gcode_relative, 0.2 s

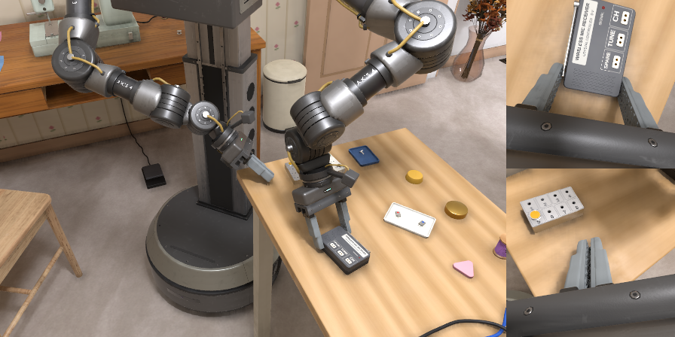R 274 325 25, -4 80 -60, 90 29 33, 3. L 397 521 22, 27 42 -87, 83 -56 -1, 64. Camera 1016 612 714, -70 -31 -64, -40 92 0

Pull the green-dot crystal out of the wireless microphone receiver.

T1 G91 G1 X0.1 Y0.2 Z-0.9 A0.0 B0.0 C0.0 S0.0
T2 G91 G1 X0.0 Y-0.3 Z-2.5 A0.0 B0.0 C0.0 S54.2
